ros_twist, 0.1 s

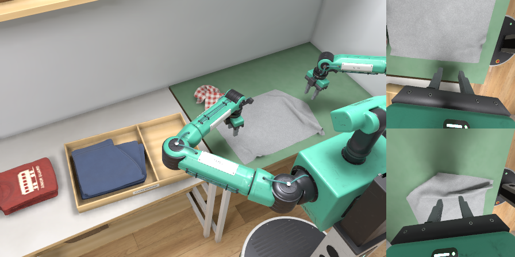R 561 -323 912, 0 9 -100, -100 -8 -1, 40. L 526 156 910, 0 -9 -100, -100 5 0, 40. Base. Camera -319 820 2166, 57 -30 -76, -45 -89 3

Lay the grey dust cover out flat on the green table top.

right_twist: {linear: {x: -0.109, y: 0.003, z: -0.018}, angular: {x: -0.07, y: -0.03, z: 0.71}}
right_gripper: {position: 0.040}
left_twist: {linear: {x: -0.105, y: -0.017, z: -0.021}, angular: {x: 0.08, y: -0.04, z: -0.58}}
left_gripper: {position: 0.040}
cmd_vel: {linear: {x: 0.000, y: 0.000}, angular: {z: 0.00}}
